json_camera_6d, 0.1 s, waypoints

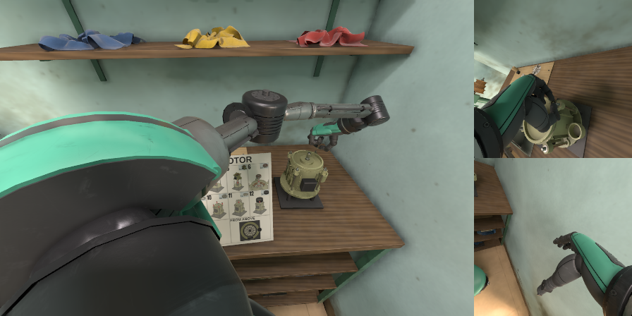R 421 245 -136, 1 77 64, 76 -42 50, 96, tips 15 -12 123, 21 106 124, 4 106 125, -13 107 122, -28 104 102. L 306 -35 650, -2 76 65, 68 48 -55, 1, tips 18 -35 106, 18 -57 108, 7 -44 65, -10 -42 57, -22 -41 52. Base. Head 57 39. Camera 587, -1 -77 -63
{"right": {"position": [0.421, 0.245, -0.136], "rotation": [-0.655, -0.476, 0.587, 0.755, -0.421, 0.503], "gripper": 0.096, "thumb": [0.015, -0.012, 0.123], "index": [0.021, 0.106, 0.124], "middle": [0.004, 0.106, 0.125], "ring": [-0.013, 0.107, 0.122], "little": [-0.028, 0.104, 0.102]}, "left": {"position": [0.306, -0.035, 0.650], "rotation": [0.733, -0.431, 0.527, 0.681, 0.484, -0.550], "gripper": 0.001, "thumb": [0.018, -0.035, 0.106], "index": [0.018, -0.057, 0.108], "middle": [0.007, -0.044, 0.065], "ring": [-0.010, -0.042, 0.057], "little": [-0.022, -0.041, 0.052]}, "base": [0.000, 0.000, 0.000], "head": [0.993, 0.681]}

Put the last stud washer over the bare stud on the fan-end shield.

{"right": {"position": [0.420, 0.245, -0.136], "rotation": [-0.655, -0.476, 0.587, 0.755, -0.421, 0.503], "gripper": 0.096, "thumb": [0.015, -0.012, 0.123], "index": [0.021, 0.106, 0.124], "middle": [0.004, 0.106, 0.125], "ring": [-0.013, 0.107, 0.122], "little": [-0.028, 0.104, 0.102]}, "left": {"position": [0.309, -0.033, 0.654], "rotation": [0.736, -0.432, 0.522, 0.677, 0.481, -0.557], "gripper": 0.000, "thumb": [0.018, -0.039, 0.105], "index": [0.019, -0.053, 0.106], "middle": [0.007, -0.044, 0.065], "ring": [-0.010, -0.042, 0.057], "little": [-0.021, -0.041, 0.052]}, "base": [0.000, 0.000, 0.000], "head": [0.979, 0.681]}
